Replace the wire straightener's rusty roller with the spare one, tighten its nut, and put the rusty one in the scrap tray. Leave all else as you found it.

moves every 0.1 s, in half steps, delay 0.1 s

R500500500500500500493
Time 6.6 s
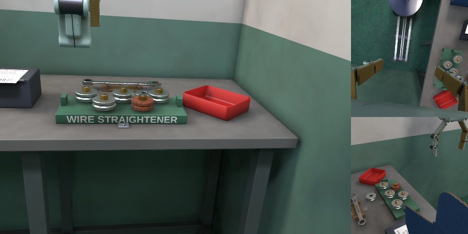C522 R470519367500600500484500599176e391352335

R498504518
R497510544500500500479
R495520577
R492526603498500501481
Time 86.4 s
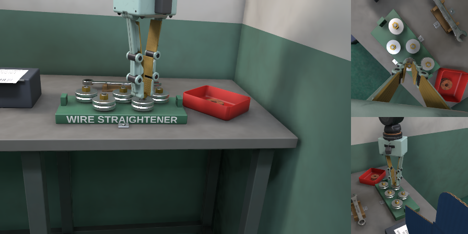C522 R485557436500600500570500572018e412397382

R503502501500586500500
R502502499502586499500
R502502499502586499500
R502502499500586500500
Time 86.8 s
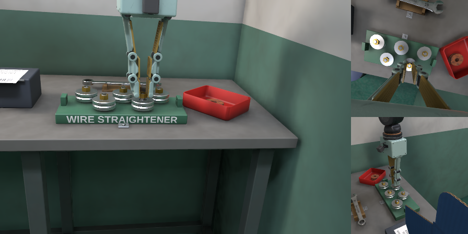C522 R485557436500600500598500518018e412397382

R502502499500586500500
R502502499500588500500
R502502499500586500500
R502502499500564500500
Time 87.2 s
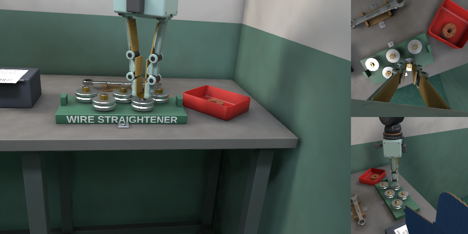C522 R486557436500600500590500457018e412397382

R500502500499532498500
hold
hold
R502502499500498500510
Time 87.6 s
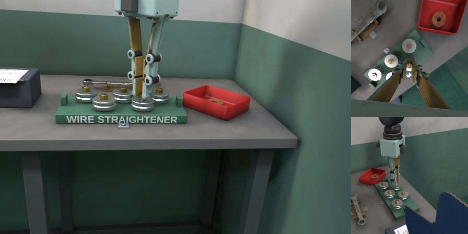C522 R486557436500600500579500438018e412397382

R502502499500498500509
hold
hold
hold
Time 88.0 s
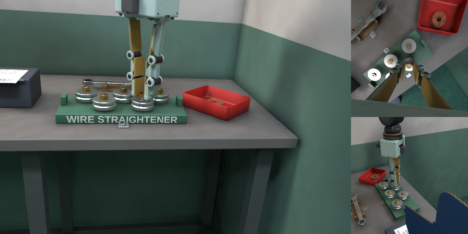C522 R486558435500600500579500439027e413398382

R498500501500478500500
R497498499500446500500
R497498499500422500500
R499498498500414500500
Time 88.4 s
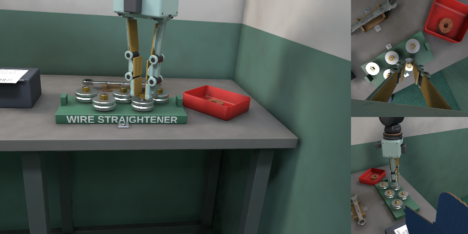C522 R486557435500600500592500460027e412397382

R500500500500414500500
R500500500500414500500
R500500500500414500500
R500500500498414501500
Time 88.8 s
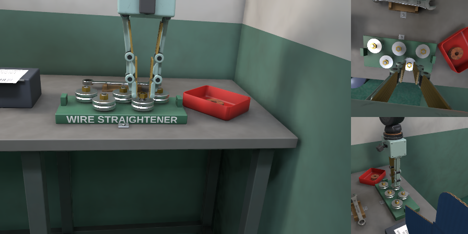C522 R485557435500600500598500521027e412397381

R500500500498414501500
R500500500500414500500
R500500500500414500500
R500500500500414500500
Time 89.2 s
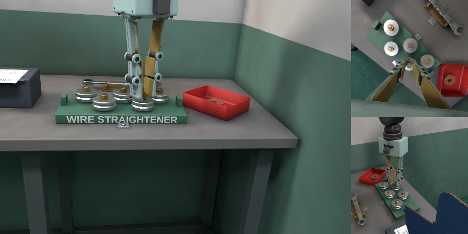C522 R486557435500600500567500574027e412397382

R500500500500414500500
R500500500500414500500
R500498500500414500500
R500500500500416500500
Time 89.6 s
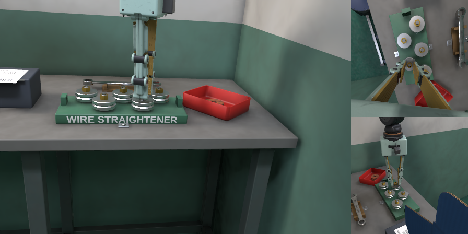C522 R486557435500600500512500599027e412397382

R500500500500414500500
R500500500500414500500
R500500500500414500500
R500500500500414500500
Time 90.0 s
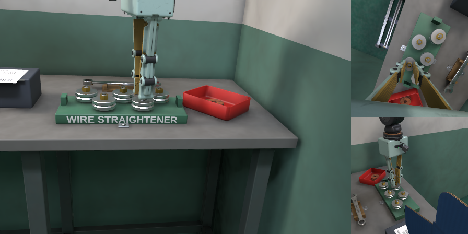C522 R485557435500600500452500588027e412397381

R500500500500414500500
R500500500500416500500
R500500500500416500500
R500500500500414500500
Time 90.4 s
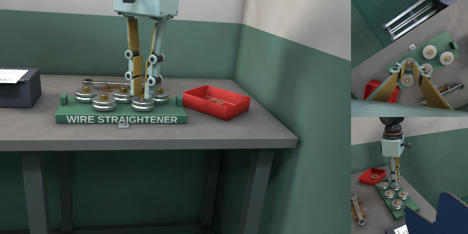C522 R485557435500600500410500544027e412397381

R500500500500414500500
R500500500499414498500
R500500500499414498500
R500500500500414500500
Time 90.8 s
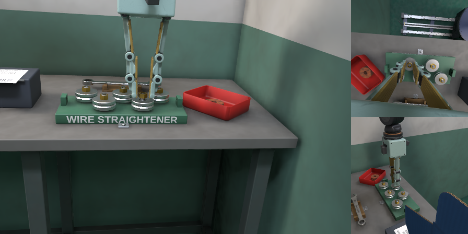C522 R486557435500600500401500483027e412397381

R502500499500414500500
R500500500500414500500
R498500501500414500500
R500500500500414500500
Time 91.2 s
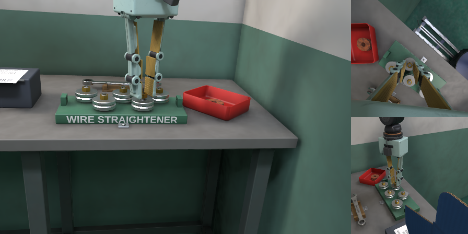C522 R485557435500600500430500429027e412397381

R502500499500414500500
R500500500500418500487
R500500500500442500500
hold
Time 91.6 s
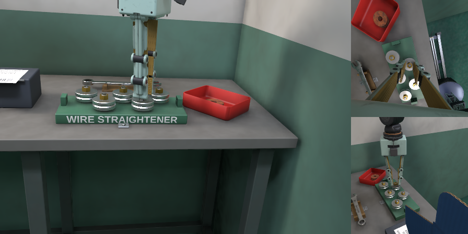C522 R486557435500600500481500402026e412397381

hold
R500500500500504500500
R500500500500528500500
R500500500500560500500
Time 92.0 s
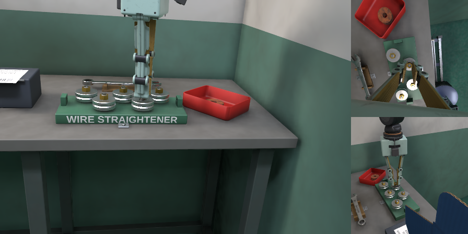C522 R486557435500600500485500401018e412397381

R500500500500582500500
R501500502500586500500
R501500502500586500500
R501500502500586500500
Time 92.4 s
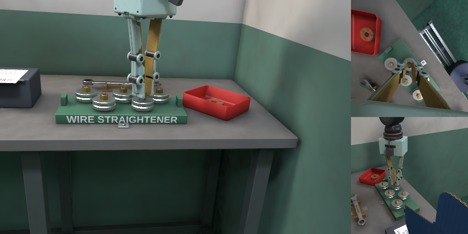C522 R485557435500600500434500425018e412397381

R501500502500586500500
R501500502500586500500
R501500502500586500500
R501500502500586500500
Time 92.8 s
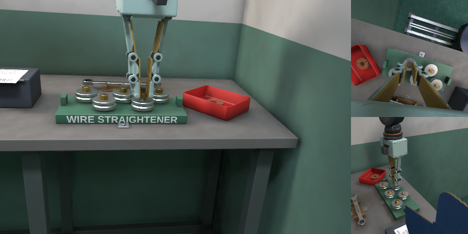C522 R485557435500600500402500478018e412397382

R501500502500586500500
R501500502500586500500
R501500502500586500500
R501500502500584500500
